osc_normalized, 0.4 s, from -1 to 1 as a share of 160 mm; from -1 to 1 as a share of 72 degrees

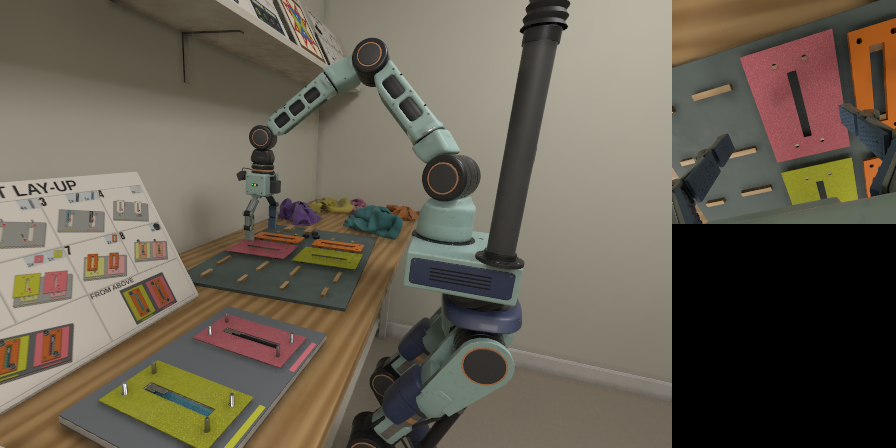R 543 -13 72, 1 1 -100, 7 -100 -1, 138. Base. Camera 47 845 359, 29 -93 -24, -95 -31 6

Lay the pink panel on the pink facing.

[0.051, -0.152, -0.168, -0.002, 0.003, 0.008, -1.00, 0.000, 0.000, 0.000]
